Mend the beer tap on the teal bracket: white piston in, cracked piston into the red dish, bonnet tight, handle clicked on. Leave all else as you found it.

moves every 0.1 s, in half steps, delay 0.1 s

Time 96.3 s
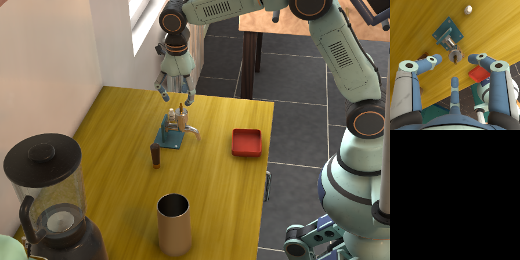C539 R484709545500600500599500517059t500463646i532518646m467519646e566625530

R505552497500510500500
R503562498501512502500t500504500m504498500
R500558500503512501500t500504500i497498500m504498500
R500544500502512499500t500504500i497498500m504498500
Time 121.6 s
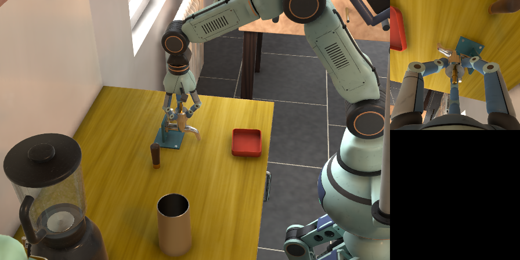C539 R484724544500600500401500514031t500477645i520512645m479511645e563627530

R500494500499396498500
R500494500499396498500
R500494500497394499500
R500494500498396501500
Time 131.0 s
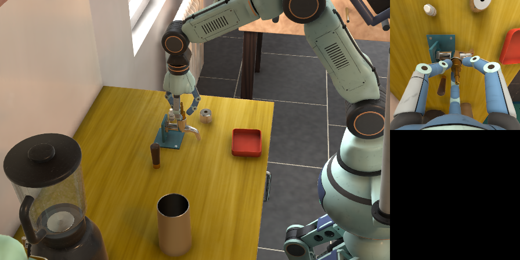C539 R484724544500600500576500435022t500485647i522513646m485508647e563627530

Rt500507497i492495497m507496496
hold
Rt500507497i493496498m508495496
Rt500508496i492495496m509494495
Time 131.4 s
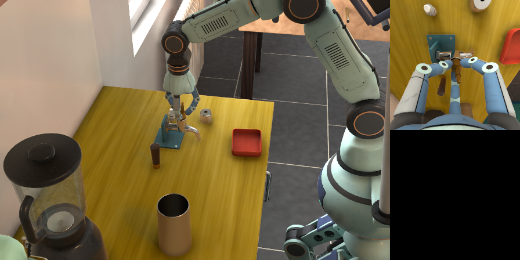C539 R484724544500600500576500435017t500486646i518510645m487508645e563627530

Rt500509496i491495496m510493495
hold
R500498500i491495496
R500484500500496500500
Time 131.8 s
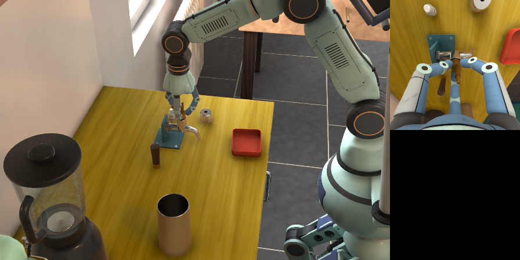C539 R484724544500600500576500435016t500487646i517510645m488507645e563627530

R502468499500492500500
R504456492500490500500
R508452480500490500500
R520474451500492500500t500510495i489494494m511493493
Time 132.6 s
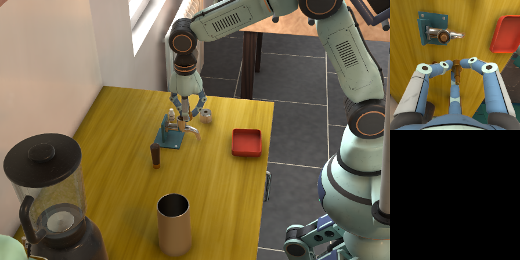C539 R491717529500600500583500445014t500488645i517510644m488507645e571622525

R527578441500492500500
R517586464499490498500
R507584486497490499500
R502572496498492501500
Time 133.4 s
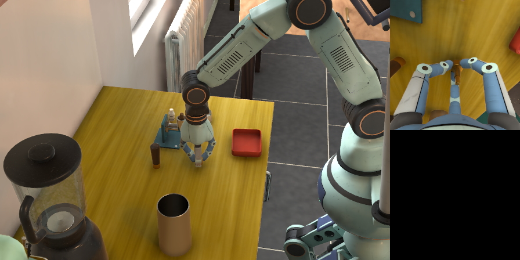C539 R497746516500600500590500457014t500488645i517510644m488507645e562627521

Rm509495495
hold
hold
Rt500504498i495497498m505497498
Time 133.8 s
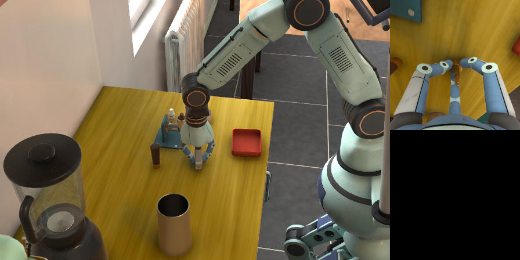C539 R497747516500600500591500458015t500487646i517510644m488507645e562628521

R500502500t500501500i499500500m500500501
R500502500500502500500t500498500i502501500m498501500
R500498500500504500500t500496500i503502500m497502500
R500482500500506500500t500490500i506503500m493504500
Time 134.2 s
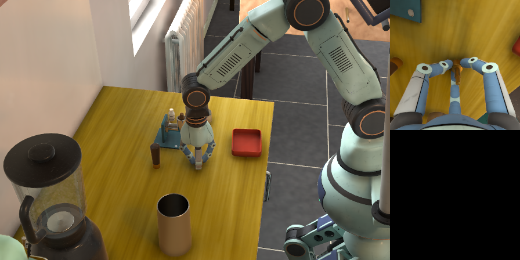C539 R497747516500600500590500457019t500486646i519511645m486508646e562628521

R500460500500506500500i507504501
R500436500500508500500i503502501
R498418501500510500500i499499501
R495406511500512500500i497498501
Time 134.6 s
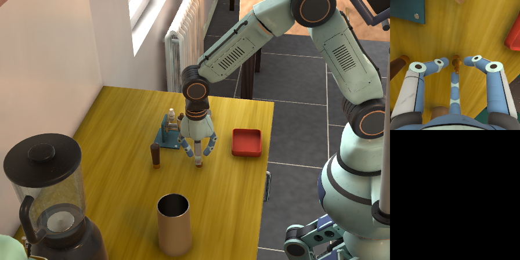C539 R497739516500600500588500453034t500477646i524514646m480511646e566625521

R488408525500512500500m499501500
R475430553500512500500
R464458579500512500500
R460482592500512500500
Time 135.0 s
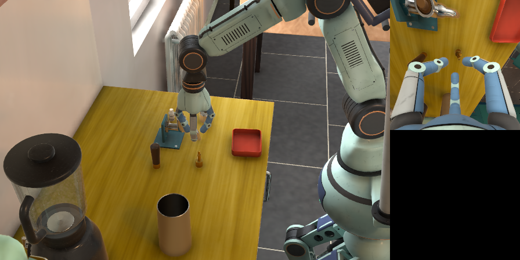C539 R494720521500600500584500445033t500476646i522512647m479512646e573621523

R463496588500512500500
R468500574500512500500
R474500558502512499500
R485500532
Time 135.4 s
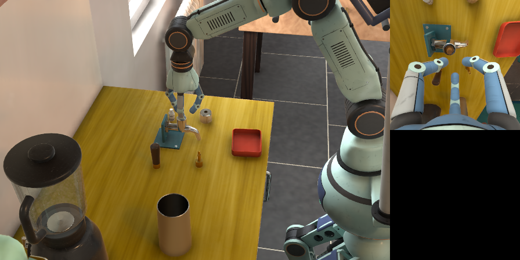C539 R486718540500600499578500438033t500476646i521512647m479512646e566625528

R495500511
hold
hold
hold
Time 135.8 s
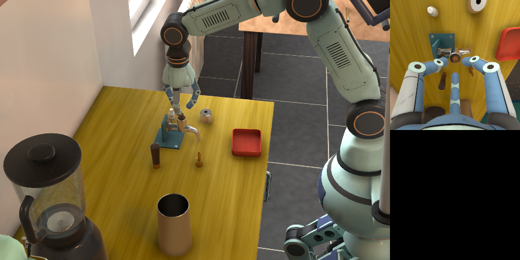C539 R484718544500600500577500436033t500476646i521512647m479512646e564626530

hold
hold
R500518500t500504500i496498500m504498500
R500534500
R500534500t500504500i496497500m504498500
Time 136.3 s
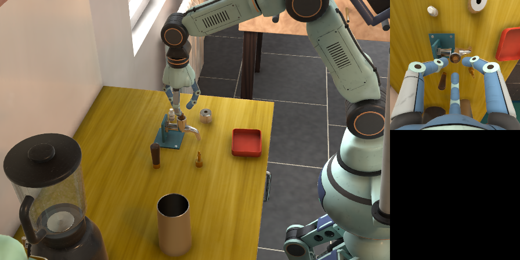C539 R484719544500600500577500436031t500477646i521512647m480512646e564627530

R500522500t500504500i496497500m504498500
R500512500t500504500i496497500m504498500
Rt500504500i495498500m504497500
Rt500504501i495498500m504497500
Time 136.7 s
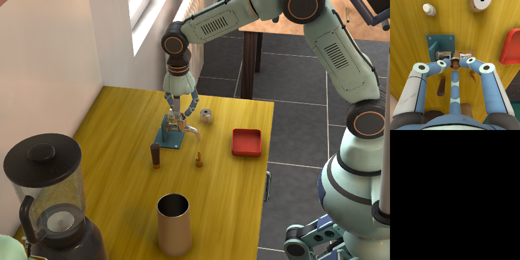C539 R484725544500600500577500436018t500483646i515508647m485509646e562628530

Rt500504501i495498500m504497500
Rt500504500i497498500m504498500
Rt500506500i500500499m504498500
Rt500502499i498498498m501500499
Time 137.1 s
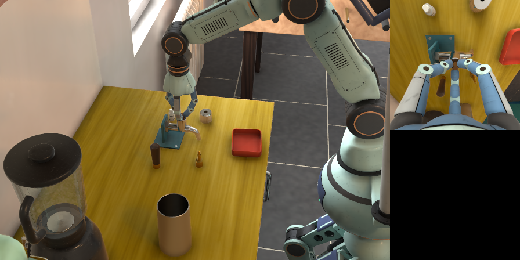C539 R484725544500600500577500436010t500487647i512507647m489506647e562628530

Rt500512493i483490489m515492490
Rt500520487i472484480m525485481
Rt500521486i472484479m526485480
R500496500t500520487
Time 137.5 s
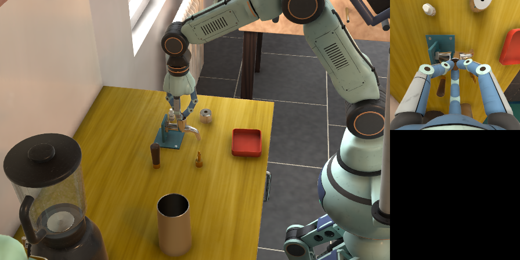C539 R484725544500600500577500436006t500490646i510506646m491505646e562628530

R500486500
R500474500
R500468500500502500500
R500466500t500522485i470483476m528484477
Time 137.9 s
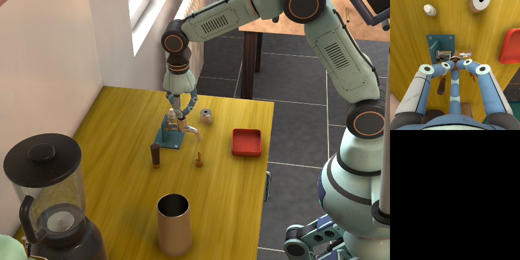C539 R484721544500600500576500436006t500490646i510506646m491505646e564627530

R502462499t500525483i467481472m531483473
R509458499t500527481i465479468m534481469
R533462495500502500500
R559472491t500525482i467481471m532482472
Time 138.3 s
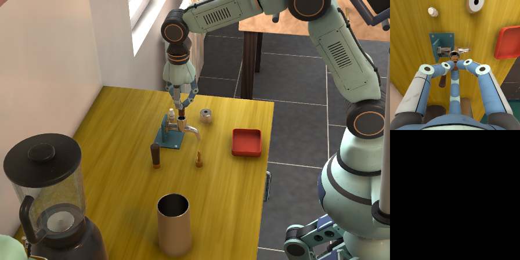C539 R486713544500600500576500435005t500491645i510506646m491505645e569624529

R581496489t500520487i473484479m526486480
R593520488t500519488i473485480m525486481
R598532487t500522486i470483476m528485477
R598532487500502500500t500525483i467481472m531483473
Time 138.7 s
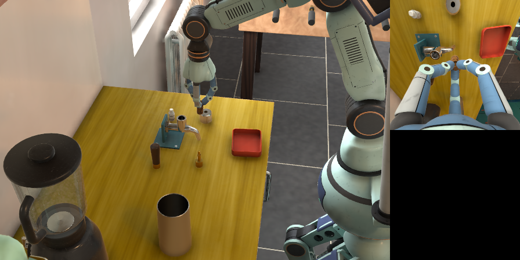C539 R504714542500600500575500434005t500490646i510506646m491505645e584617526

R598532487t500527481i465479468m534481469
R598532487499502498500
R590538487i465480468
R577544489
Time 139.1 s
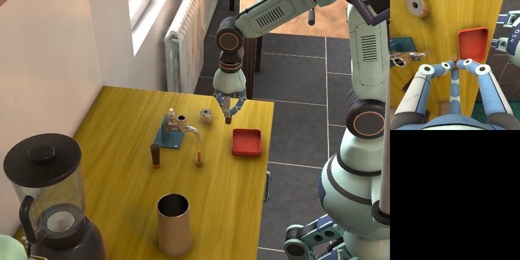C539 R522720539499600500575501433005t500491645i510506646m491505645e595613524

R553548493
R529546497
R511530498t500525483i467481471m532483472
R502510499500502500500t500520488i472484479m526487480
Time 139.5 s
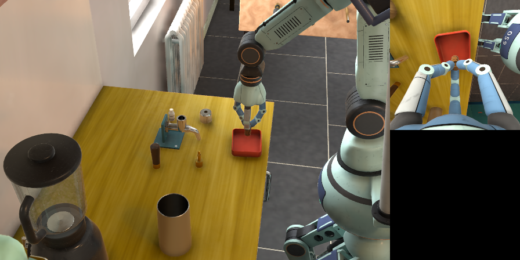C539 R535730538500600500574500433005t500491645i510506646m491505645e600613523

Rt500519488i473485480m525487481
R500498500500500500500
hold
R500500500
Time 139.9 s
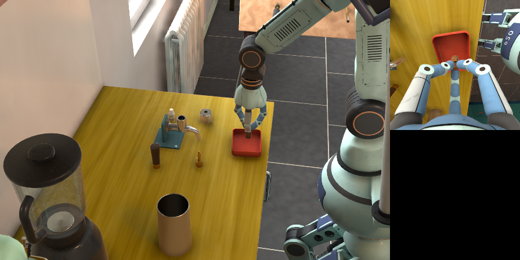C539 R535732538500600500574500433005t500490646i510506646m491505645e599613523

R500504500
R500518500
R500530500
R500530500
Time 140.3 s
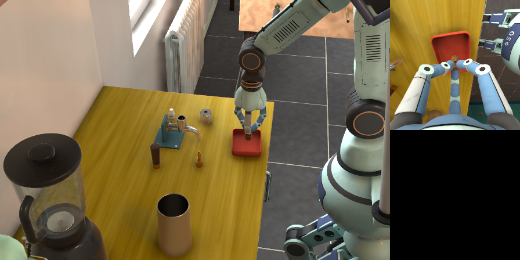C539 R535735538500600500574500433005t500490646i510506646m491505645e597613524

R500524500
R500518500
R500512500
R500506500
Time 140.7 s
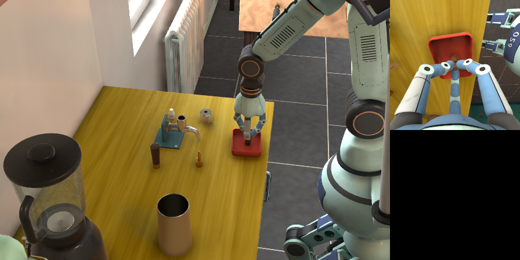C539 R535739538500600500574500433005t500490646i510506646m491505645e593614525

hold
hold
R500500500t500515492i479488486m520490486
R500502500500502500500t500505497i492496496m507496496
R500502500500504500500t500499500i501500500m499500500
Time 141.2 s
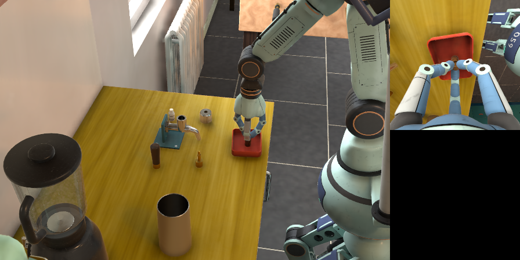C539 R535740538500600500574500432006t500490646i511506646m491505646e593614525

Rt500497500i503502500m498501500
R500502500500502500500t500496500i504503500m496502500
R500498500500504500500t500489500i509506500m490506500
R500484500500506500500i508504500
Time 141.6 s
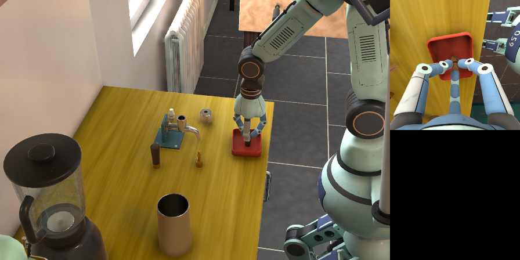C539 R535740538500600500572500431014t500486646i514508646m488507646e593614525

R498466501500508500500i505502500
R490448507500510500500
R477438513500514500500
R450450526500516500500
